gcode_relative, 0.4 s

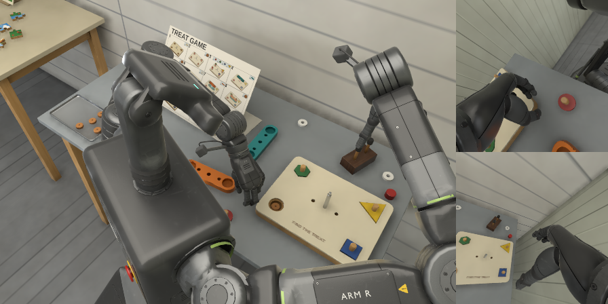R 456 -112 459, 0 0 -100, 100 0 0, 96, tips 15 -12 123, 21 106 124, 4 106 125, -13 107 122, -28 104 102. L 273 103 92, 1 0 -100, 2 100 0, 31, tips 15 -24 125, 24 -70 125, 7 -70 125, -10 -40 66, -22 -39 59. Base. Camera -97 -394 1010, 35 55 -76, 85 -53 1

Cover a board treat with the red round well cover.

T1 G91 G1 X-0.7 Y0.4 Z0.3
T2 G91 G1 X-42.6 Y11.0 Z0.4 A-0.2 B0.2 C-5.2 S30.3
